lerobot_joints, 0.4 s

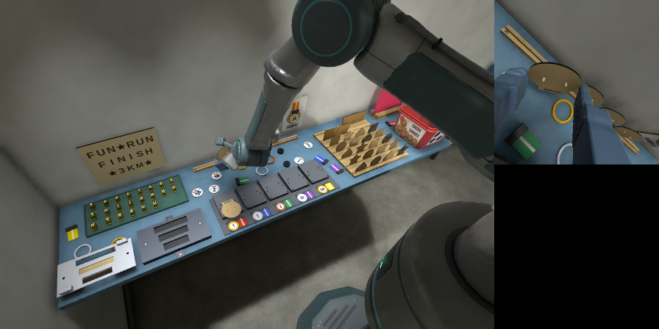R joints -11 63 100 46 -35 129, 719 34 92, 69 -29 -66, 3 -91 42, 60. Torso joints 211. Base. Camera 195 440 733, 51 -46 -73, -67 -74 0
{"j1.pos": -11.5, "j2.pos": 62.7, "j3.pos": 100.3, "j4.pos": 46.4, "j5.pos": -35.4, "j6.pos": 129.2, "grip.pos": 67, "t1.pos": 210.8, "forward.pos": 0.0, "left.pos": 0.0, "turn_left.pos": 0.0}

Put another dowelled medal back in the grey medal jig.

{"j1.pos": -13.6, "j2.pos": 59.5, "j3.pos": 109.2, "j4.pos": 40.1, "j5.pos": -37.2, "j6.pos": 91.5, "grip.pos": 60, "t1.pos": 210.7, "forward.pos": 0.0, "left.pos": 0.0, "turn_left.pos": 0.0}
